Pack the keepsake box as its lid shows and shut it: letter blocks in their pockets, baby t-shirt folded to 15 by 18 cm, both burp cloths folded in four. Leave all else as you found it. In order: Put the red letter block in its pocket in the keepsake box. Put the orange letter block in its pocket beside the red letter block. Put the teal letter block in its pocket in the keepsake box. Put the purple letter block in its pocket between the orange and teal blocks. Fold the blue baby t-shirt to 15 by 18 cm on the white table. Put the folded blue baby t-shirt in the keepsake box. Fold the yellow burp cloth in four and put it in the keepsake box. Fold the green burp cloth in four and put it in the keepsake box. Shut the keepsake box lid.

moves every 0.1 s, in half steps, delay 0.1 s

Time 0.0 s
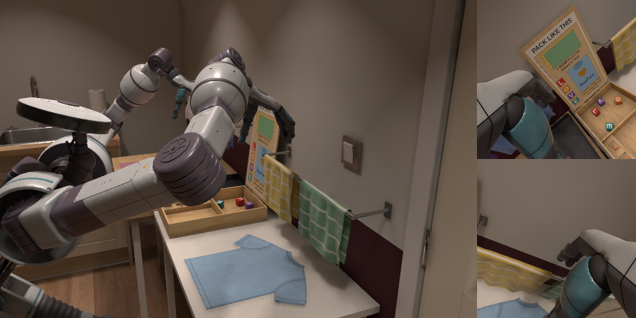C518 R518581555501600500599499512119t521486652i530630654m506630655e473568444 L450587667499600499401499487119t521514652i530370654m506370654e347605706

hold
R500498500
R500494500e508512506 L500502500
R498490501e512514511
R500488500e512512511 Le500500500
R500482500e510506509 Le498498501
R500478500e508502510 Le499498503
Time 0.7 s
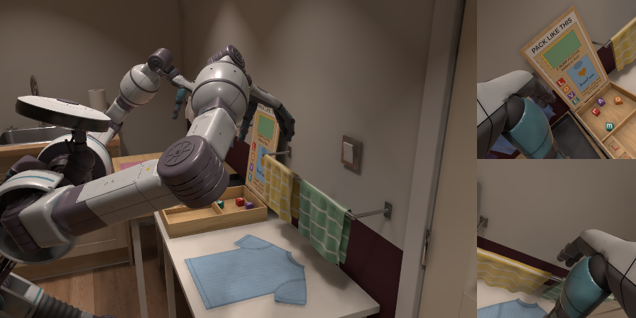C518 R517579555501600500599499512119t521486652i530630654m506630655e474570446 L450587667499600499401499487119t521514652i530370654m506370654e347605706

R500474500e508498510 L500500500e500498500
R498470501e506494511 Le500500500
R500468500e506490511 Le500500500
R500466500e504486511 Le500502500
R500460500e504482511 Le500500500
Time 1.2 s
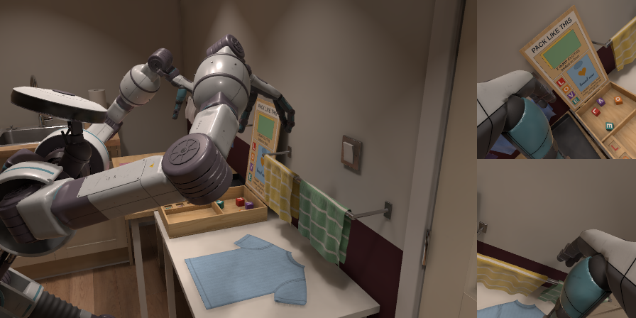C518 R517571555500600500599499512119t521486652i530630654m506630655e476569448 L450587667499600499401499487119t521514652i530370654m506370654e347605706

R500462500e504482511 L500504500e499502498
R500458500e501476510 Le499500498
R500458500499500498500e502478512 Le501502497
R500454500e503476514 Le501502497
R501452502e501472515 Le501502496
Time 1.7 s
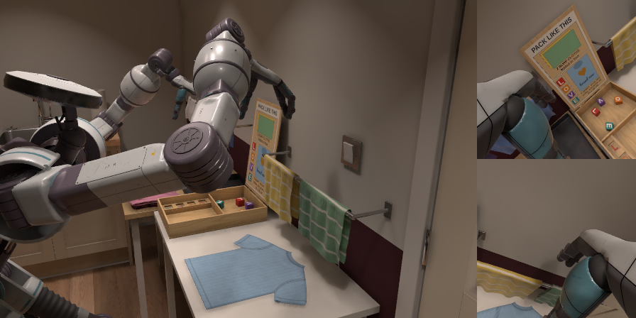C518 R517560555501600500599499512119t521486652i530630654m506630655e477563451 L450588667499600499401499487119t521514652i530370654m506370654e347605706

R500456500e500472513 Le501502496
R500462500e501476510 Le501502496
R500464500e501476508 Le500502494
R500460500e499472509 Le499502492
R498458501e499470509 Le499502492
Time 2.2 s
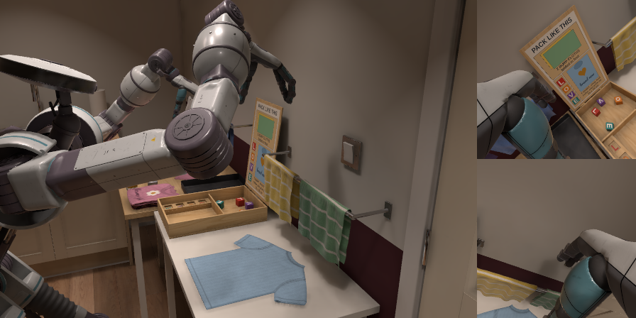C518 R517549555501600500599499512119t521486652i530630654m506630655e477557454 L450587667499600499401499487119t521514652i530370654m506370654e347606704

R500460500e500472511 Le499500492
R500464500e499476509 Le497500491
R500466500e498474507 Le496498489
R500466500e496472506 Le496498489
R502470499e496478508 L500500500e496498489
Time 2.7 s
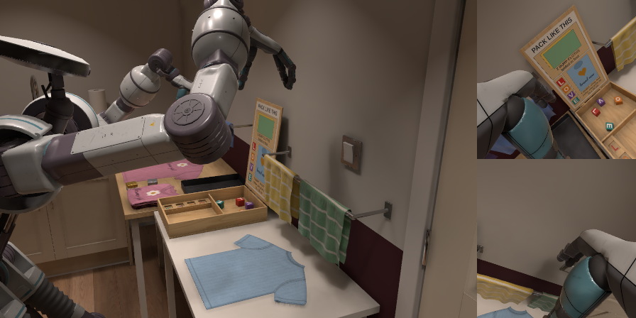C518 R517539555501600500599499512119t521486652i530630654m506630655e477549457 L450587667499600499401499487119t521514652i530370654m506370654e346606702

R500474500e496482508 Le494496489
R501476502e496484508 Le494494489
R500484500e499492509 L500500500e497496491
R502488499e500498511 L500498500e498496494
R502492499e502504512 Le499496496
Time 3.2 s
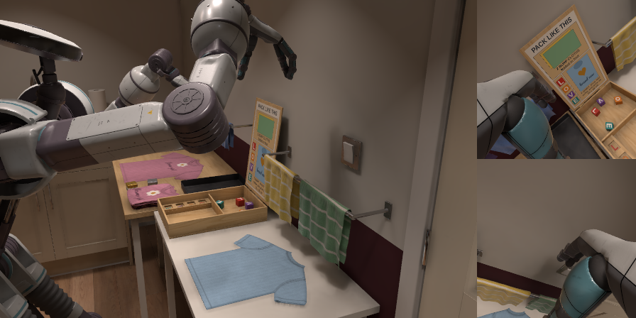C518 R517532555501600501599499512119t521486652i530630654m506630655e476545459 L450587667499600499401499487119t521514652i530370654m506370654e344605699

Re502506512 L500496500
R500498500500500500500 L500496500
hold
R500500500
hold
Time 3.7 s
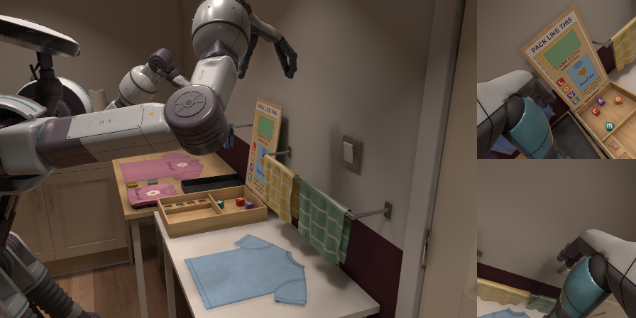C518 R518531555501600500599499512119t521486652i530630654m506630655e476547460 L450587667499600499401499487119t521514652i530370654m506370654e344605698

hold
hold
L502498499
B499500500
L504500501 B498500500
L504500501 B497500500
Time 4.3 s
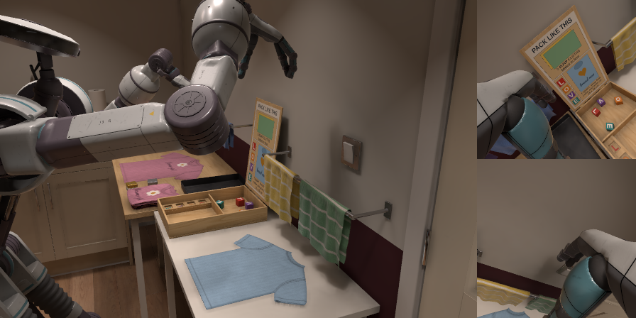C518 R518531555501600500599499512119t521486652i530630654m506630655e476546460 L450587667499600499401499487119t521514652i530370654m506370654e344605699

L507498502 B496500500
L507498502 B495500500
L509500501 B495500500
L511500500 B494500500
L513498502 B494500500
